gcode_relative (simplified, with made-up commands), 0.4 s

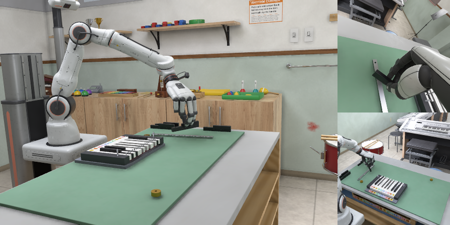R 633 182 87, 1 0 -100, 83 -56 1, 6, tips 22 52 176, 33 80 178, 9 79 178, -14 60 79, -31 59 72. Base. Camera 1200 -1173 387, -43 89 -17, 90 43 -4

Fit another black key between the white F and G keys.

G91 G1 X-22.6 Y-48.2 Z10.2 A-0.1 B-0.9 C22.8 S0.0
